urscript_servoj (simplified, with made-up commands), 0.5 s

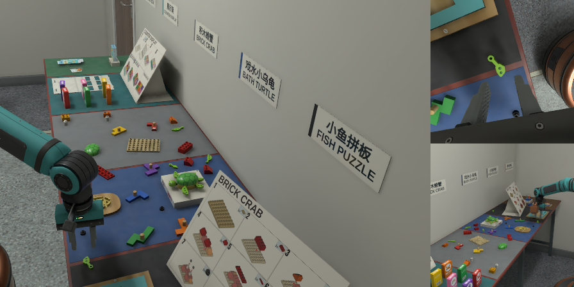R joints 50 7 105 0 68 -124, 475 -494 63, 1 0 -100, -96 28 -1, 37. Camera 308 -1294 826, 49 71 -50, 84 -53 8
servoj([0.8741, 0.1141, 1.8260, 0.0044, 1.1942, -2.1632])
rq_move(169)

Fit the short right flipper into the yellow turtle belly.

servoj([0.8777, 0.1217, 1.8435, 0.0020, 1.1678, -2.1896])
